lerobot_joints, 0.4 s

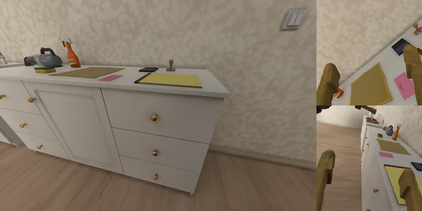R joints 145 65 31 115 24 -48 75, 418 -166 258, 10 99 -7, 99 -11 -5, 100. L joints 148 92 60 131 50 46 25, 487 382 340, 99 -9 -10, -12 -89 -44, 100. Torso joints 332. Camera 176 22 143, 85 21 -48, 24 -97 0
{"right_j1.pos": 144.8, "right_j2.pos": 64.8, "right_j3.pos": 30.5, "right_j4.pos": 115.1, "right_j5.pos": 24.0, "right_j6.pos": -47.6, "right_j7.pos": 75.3, "right_grip.pos": 100, "left_j1.pos": 148.1, "left_j2.pos": 92.3, "left_j3.pos": 60.4, "left_j4.pos": 130.5, "left_j5.pos": 50.0, "left_j6.pos": 45.7, "left_j7.pos": 25.5, "left_grip.pos": 100, "t1.pos": 331.7}

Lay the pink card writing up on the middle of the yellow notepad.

{"right_j1.pos": 144.6, "right_j2.pos": 64.7, "right_j3.pos": 30.7, "right_j4.pos": 115.2, "right_j5.pos": 24.3, "right_j6.pos": -47.5, "right_j7.pos": 75.0, "right_grip.pos": 100, "left_j1.pos": 147.0, "left_j2.pos": 90.9, "left_j3.pos": 58.8, "left_j4.pos": 129.3, "left_j5.pos": 48.5, "left_j6.pos": 45.0, "left_j7.pos": 27.6, "left_grip.pos": 100, "t1.pos": 331.7}
